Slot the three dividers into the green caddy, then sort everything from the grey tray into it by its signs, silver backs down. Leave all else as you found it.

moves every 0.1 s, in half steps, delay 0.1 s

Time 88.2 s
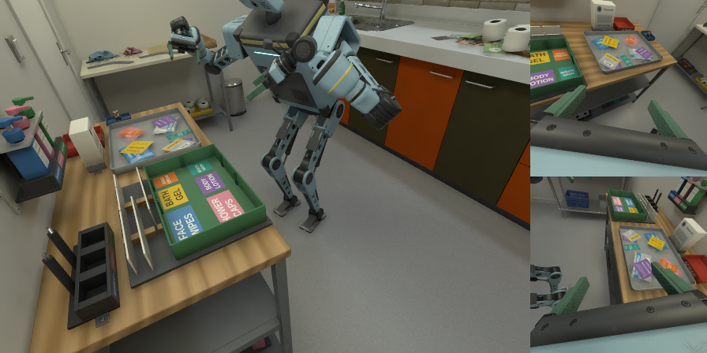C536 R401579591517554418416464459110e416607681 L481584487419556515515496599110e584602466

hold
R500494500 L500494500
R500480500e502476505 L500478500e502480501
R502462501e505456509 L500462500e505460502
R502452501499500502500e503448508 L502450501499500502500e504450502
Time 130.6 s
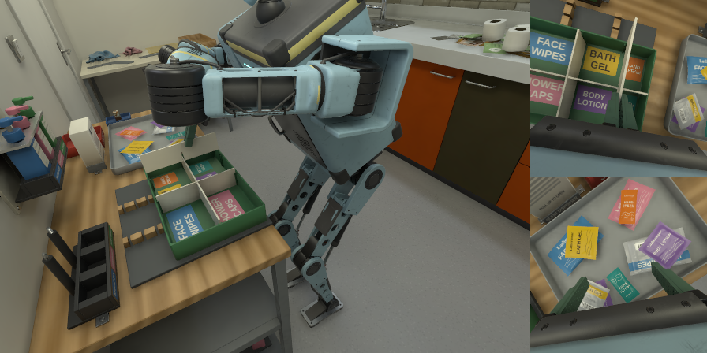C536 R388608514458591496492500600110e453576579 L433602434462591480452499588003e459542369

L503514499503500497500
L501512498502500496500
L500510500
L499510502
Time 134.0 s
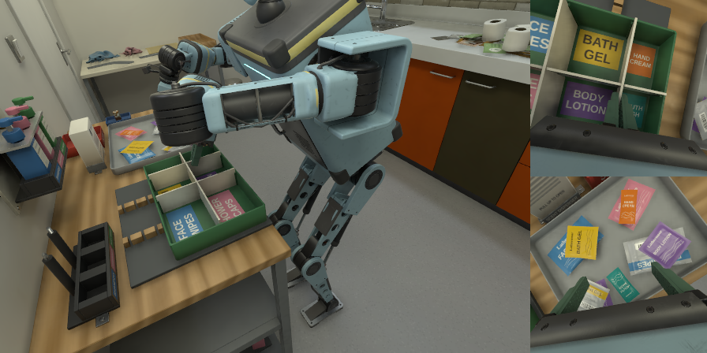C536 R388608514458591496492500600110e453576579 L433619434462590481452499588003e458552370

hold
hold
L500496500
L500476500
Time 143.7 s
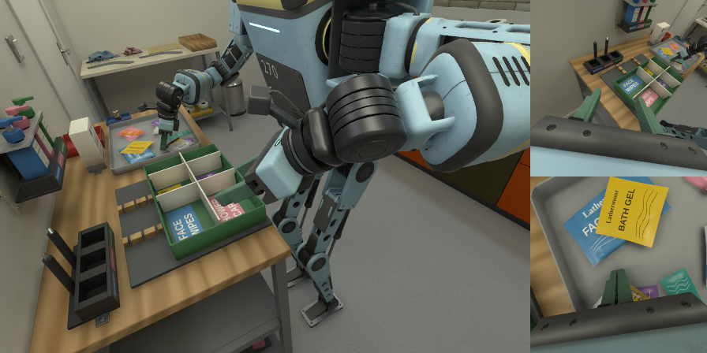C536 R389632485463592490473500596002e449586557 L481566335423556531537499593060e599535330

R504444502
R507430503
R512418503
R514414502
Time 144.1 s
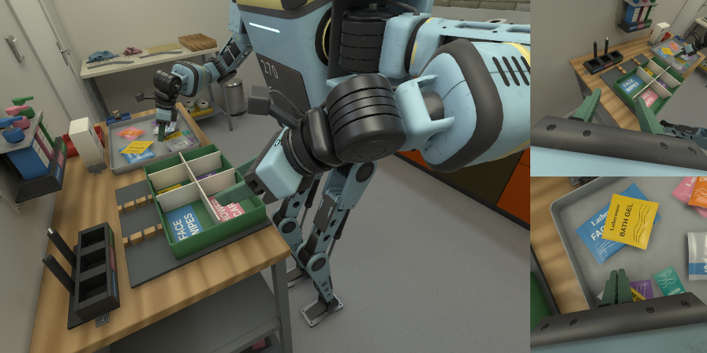C536 R390621486463592490473500596002e447583558 L481566335423556531537499593060e599535330

R519410497501494498500
R523414488501486498500
R525436472500476500500
R527458459500468500500
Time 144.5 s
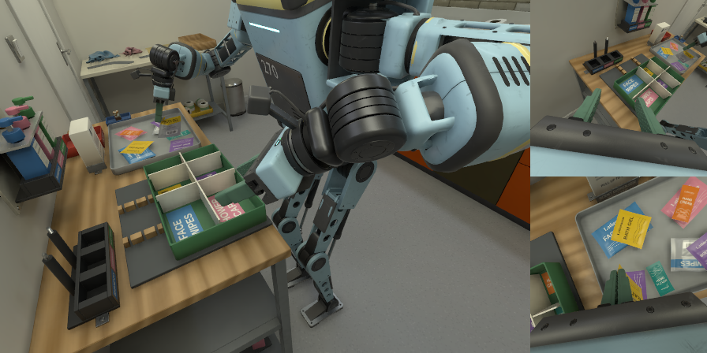C536 R394601485464592488468500595002e442577558 L481566335423556531537499593060e599535330

R527472453500462500500
R527478453500462500500
R529482454500462500500
R529484454500462500500e482494477
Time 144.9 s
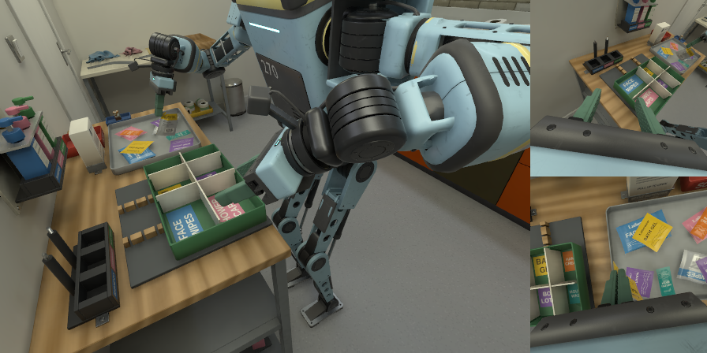C536 R400594475468592479445499583002e437576553 L481566335423556531537499593060e599535330

R529486454498462499500e478486481
R529486454498462499500e478490480
R530490456501462498500
R531486455500462500500
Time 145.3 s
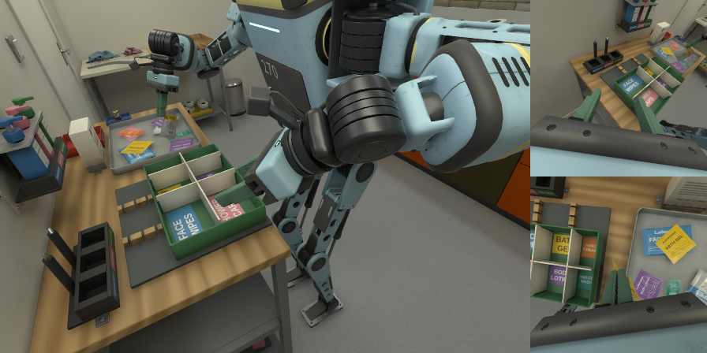C536 R407591465475592471423500564002e432575549 L481567335424557531537499593060e599535330

R532492457500462500500
R532492457500462500500
R532492457500462500500
R532494457498462499500
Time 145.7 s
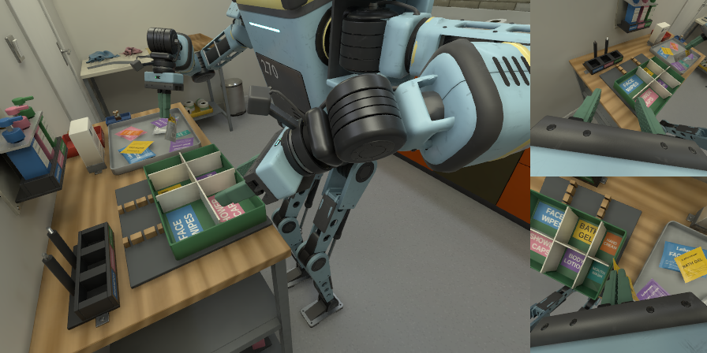C536 R414588455485593465408499538002e428576541 L481566335423556531537499593060e599535330

R534496458498462499500e482486472
R533494460500464500500e478480471
R531494459500462500500e482490462
R532498457500462500500
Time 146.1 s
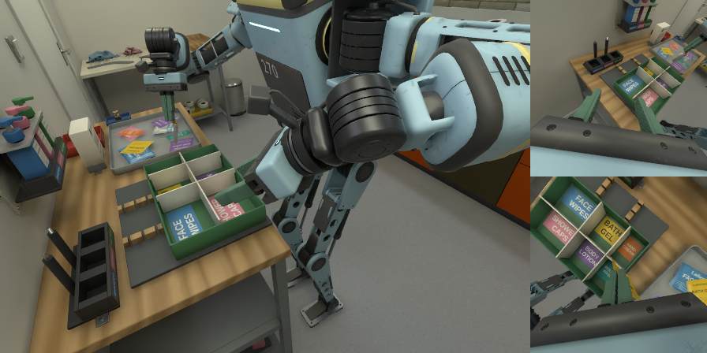C536 R421587445495593462401499511002e424574533 L481566335423556531537499593060e599535330

R532498457500462500500
R533498460500462500500
R531498459500464500500
R531500459498462499500
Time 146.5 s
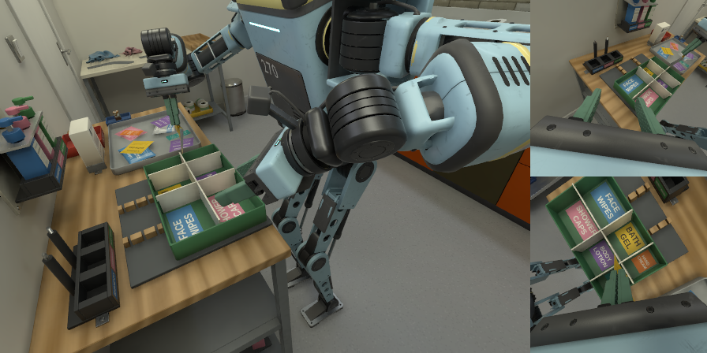C536 R428586436507593463402499481002e421574523 L481566334423556531537499593060e599535330

R531500459498462499500
R531500459500462500500
R530498461500464500500e487478455
R530500461500464500500e486474457
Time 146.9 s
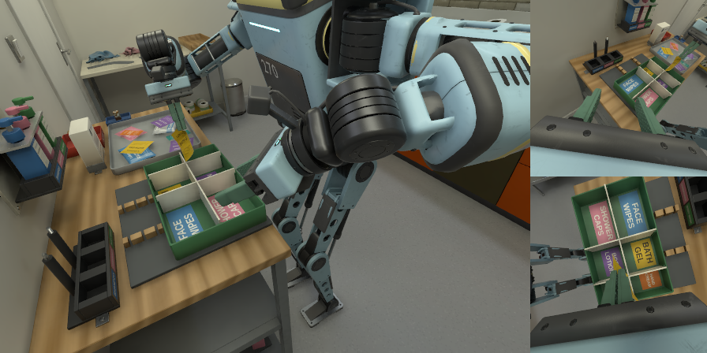C536 R435587427517593466411500453002e419573512 L481566335423557531537499593060e599535330

R530500461500462500500e493484451
R530502461500462500500
R528502460500462500500
R530502461500462500500
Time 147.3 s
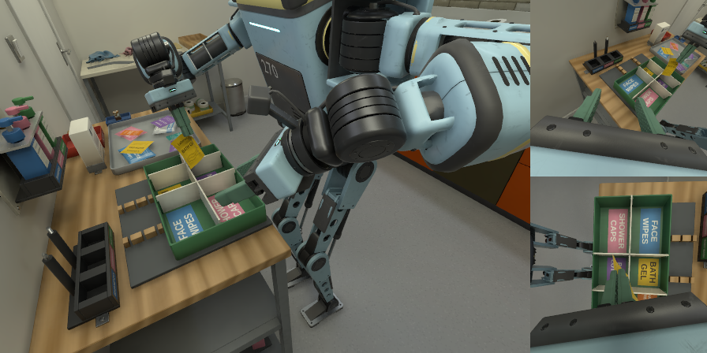C536 R441587418526593473428500430002e418569501 L481566335423556531537499593060e599535330

R529502463500464500500
R529502463500464500500e504478447
R528502462500464500500e499466447
R527502464500464500500
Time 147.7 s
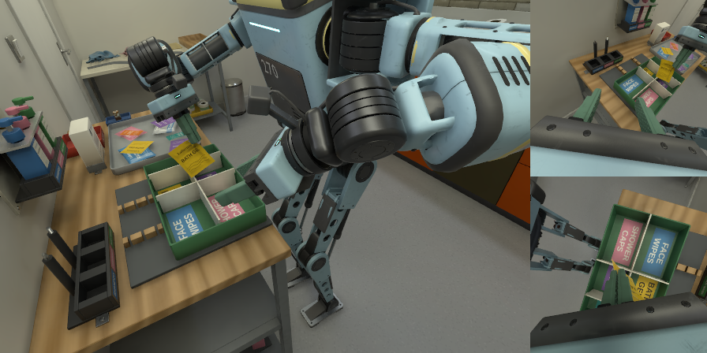C536 R448587409533593482451500413002e419566489 L481566335423556531537499593060e599535330

R521502472501472498500
R515500480500482500500
R508500491
R501500498500498500500
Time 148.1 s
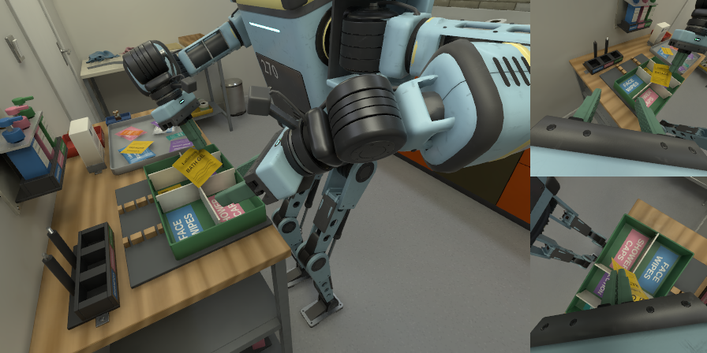C536 R453588402536593490471501404002e420563479 L481566334423556531537499593060e599535330

hold
hold
hold
hold
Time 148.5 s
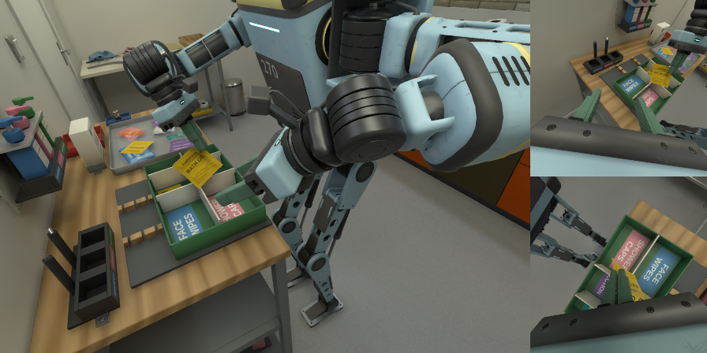C536 R453588402536593490472501404002e420562479 L481566335423556531537499593060e599535330

hold
hold
hold
hold
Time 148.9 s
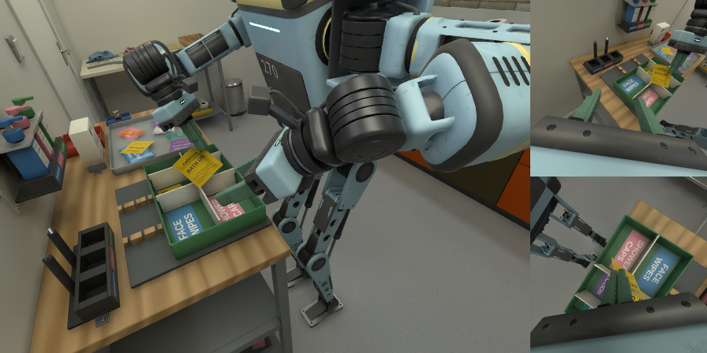C536 R453588402536593490472501404002e420563479 L481566335423556531537499593060e599535330

hold
hold
hold
hold
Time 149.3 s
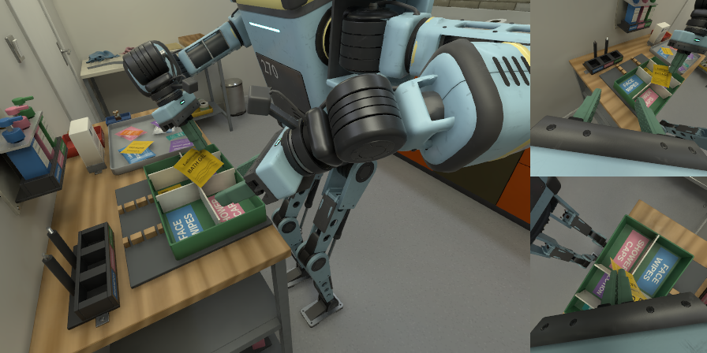C536 R453588402536593490472501404002e420563479 L481566335423556531537499593060e599535330

hold
hold
hold
hold
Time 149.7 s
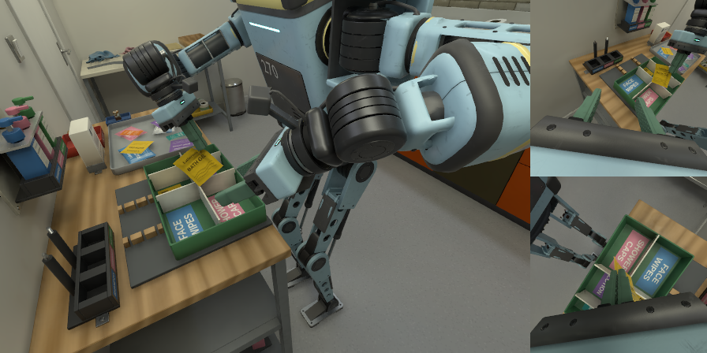C536 R453588402536593490472501404002e420563479 L481566335423556531537499593060e599535330

hold
hold
hold
hold
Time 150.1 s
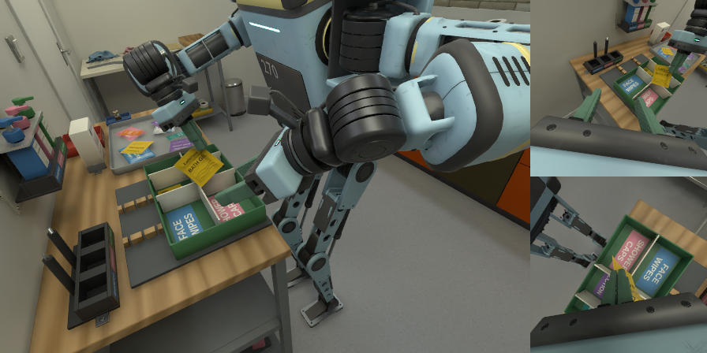C536 R453588402536593490472501404002e420563479 L481566335423556531537499593060e599535330

hold
hold
hold
hold
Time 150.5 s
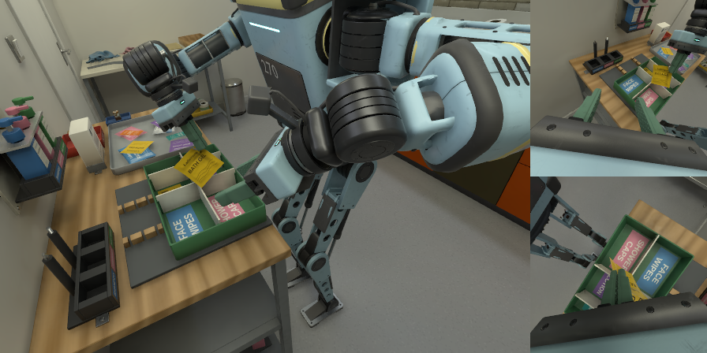C536 R453588402536593490472501404002e420563479 L481566335423556531537499593060e599535330

hold
hold
hold
hold
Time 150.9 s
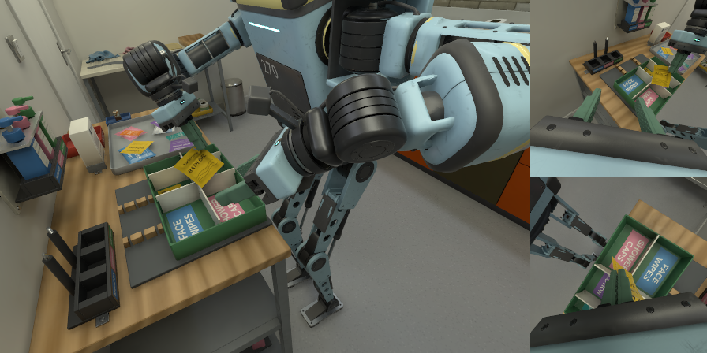C536 R453588402536593490472501404002e420563479 L481566335423556531537499593060e599535330

hold
hold
hold
hold
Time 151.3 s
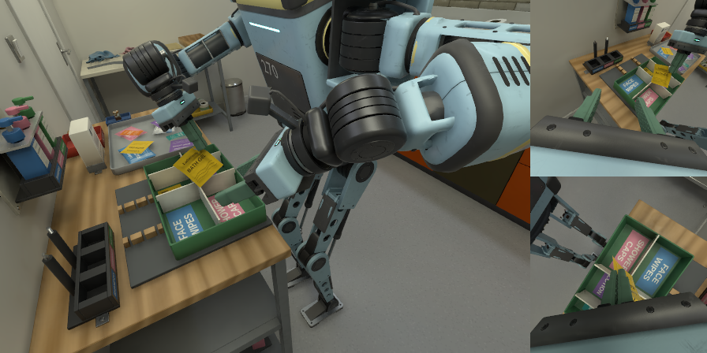C536 R453588402536593490472501404002e420563479 L481566335423556531537499593060e599535330

hold
hold
hold
hold
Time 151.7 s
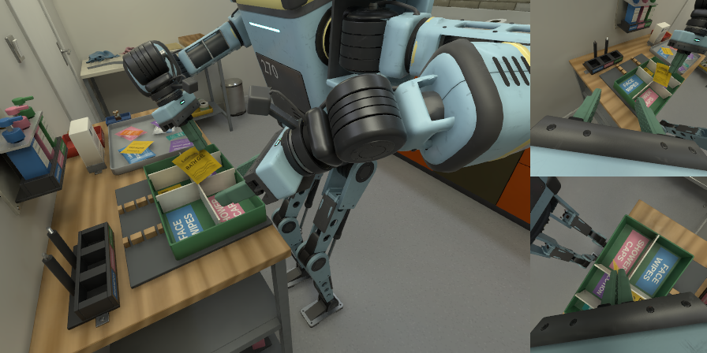C536 R453588402536593490472501404002e420563479 L481566335423556531537499593060e599535330

hold
hold
hold
hold
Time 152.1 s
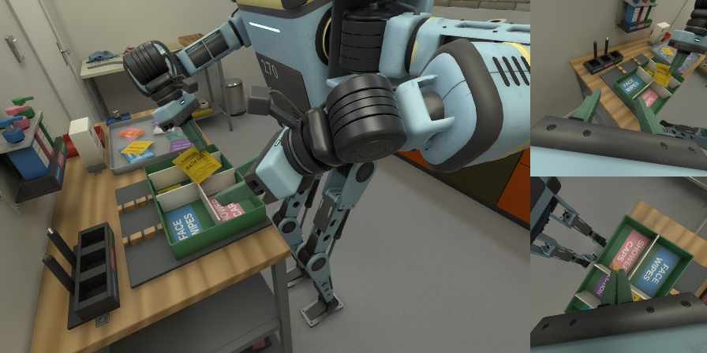C536 R453588402536593490472501404002e420563479 L481566335423556531537499593060e599535330

hold
hold
hold
hold
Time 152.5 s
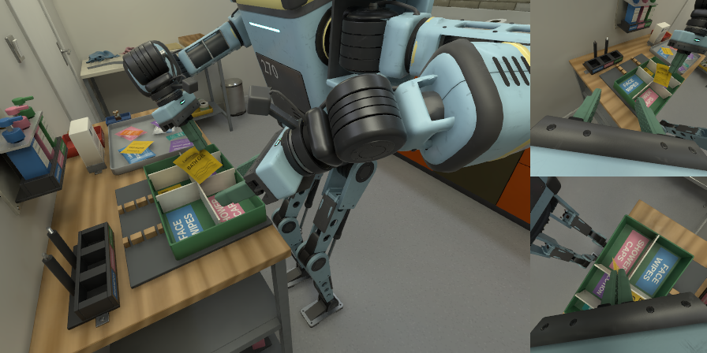C536 R453588402536593490472501404002e420563479 L481566335423556531537499593060e599535330

hold
hold
hold
hold
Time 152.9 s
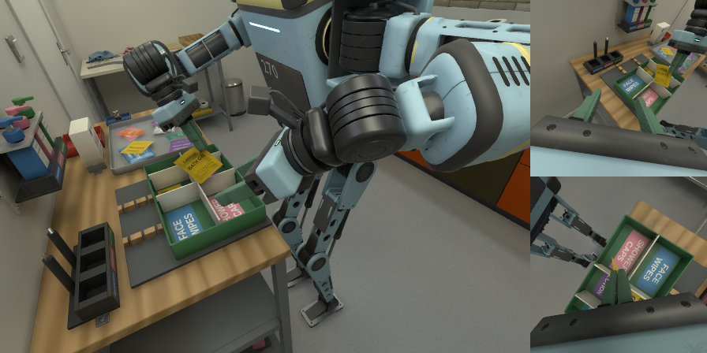C536 R453588402536593490472501404002e420563479 L481566335423556531537499593060e599535330

hold
hold
hold
hold
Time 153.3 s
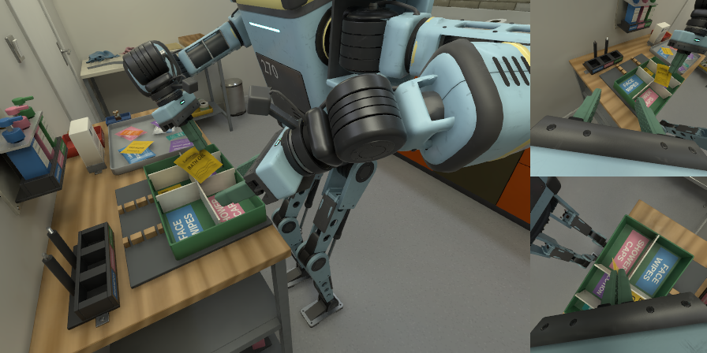C536 R453588402536593490472501404002e420563479 L481566335423556531537499593060e599535330

hold
hold
hold
hold
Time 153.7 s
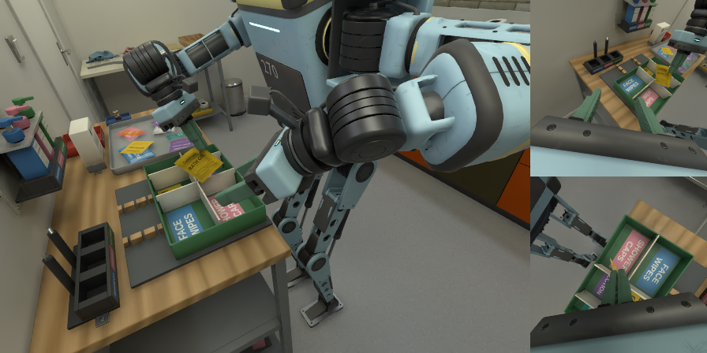C536 R453588402536593490472501404001e420563479 L481566335423556531537499593060e599535330

hold
hold
hold
hold
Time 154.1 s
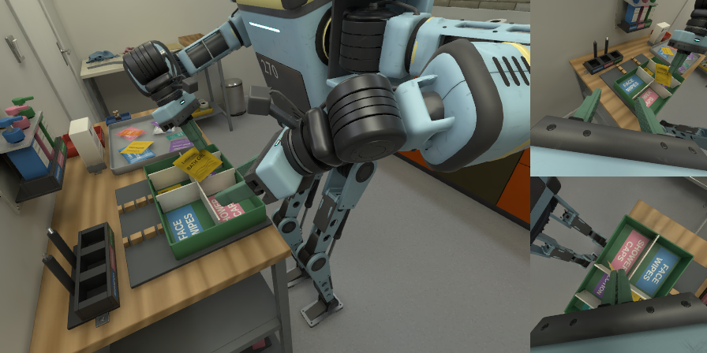C536 R453588402536593490472501404001e420563479 L481566335423556531537499593060e599535330

hold
hold
hold
hold
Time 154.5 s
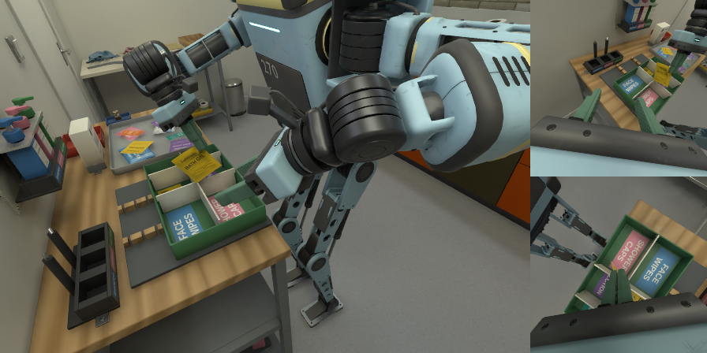C536 R453588402536593490472501404001e420563479 L481566335423556531537499593060e599535330

hold
hold
hold
hold
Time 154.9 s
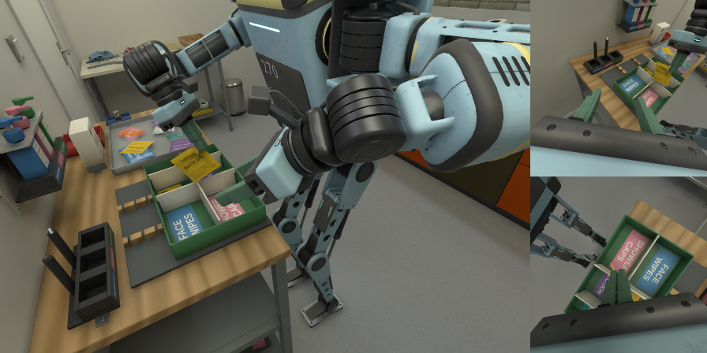C536 R453588402536593490472501404001e420563479 L481566335423556531537499593060e599535330

hold
hold
hold
hold
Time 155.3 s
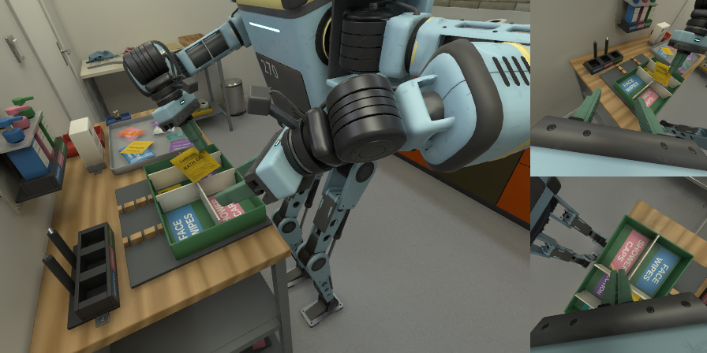C536 R453588402536593490472501404001e420563479 L481566335423556531537499593060e599535330

hold
hold
hold
hold
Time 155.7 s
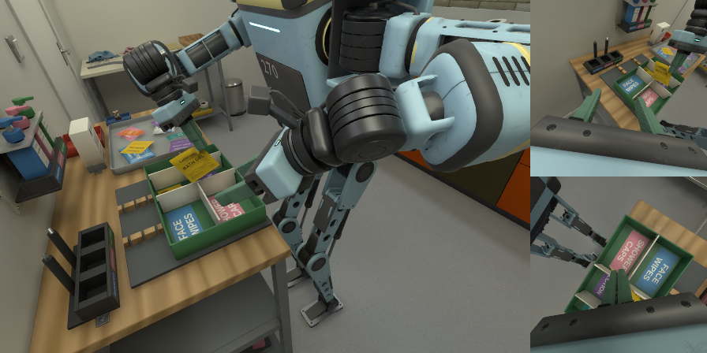C536 R453588402536593490472501404001e420563479 L481566335423556531537499593060e599535330

hold
hold
hold
hold
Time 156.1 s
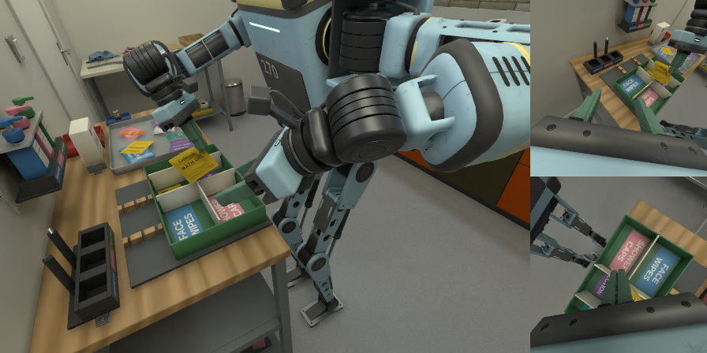C536 R453588402536593490472501404001e420563479 L481566335423556531537499593060e599535330

hold
hold
hold
hold
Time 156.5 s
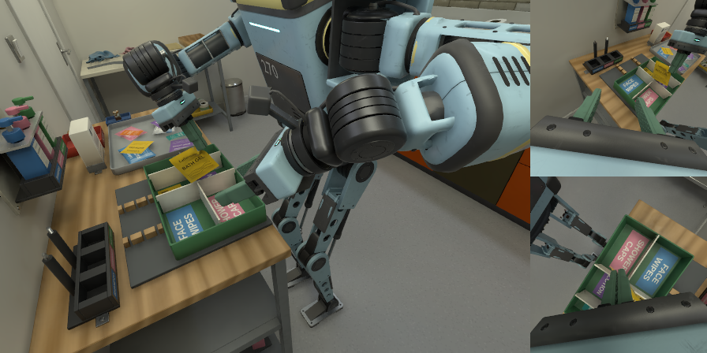C536 R453588402536593490472501404001e420563479 L481566335423556531537499593060e599535330

hold
hold
hold
hold
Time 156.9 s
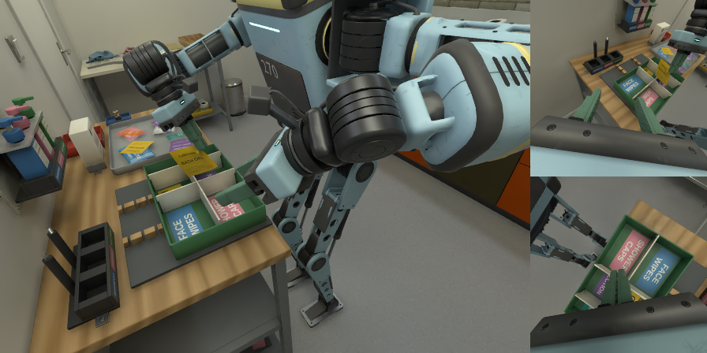C536 R453588402536593490472501404001e420563479 L481566335423556531537499593060e599535330

hold
hold
hold
hold
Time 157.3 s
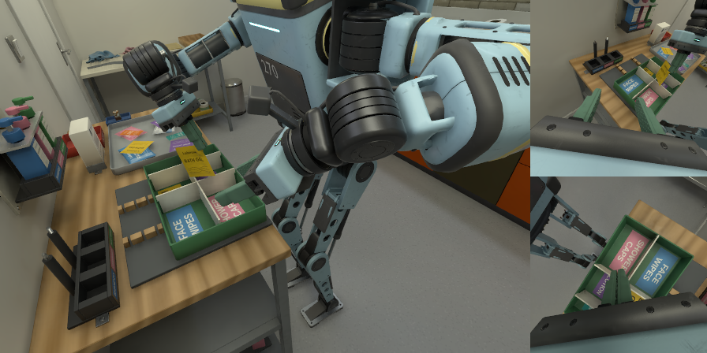C536 R453588402536593490472501404001e420563479 L481566335423556531537499593060e599535330

hold
hold
hold
hold
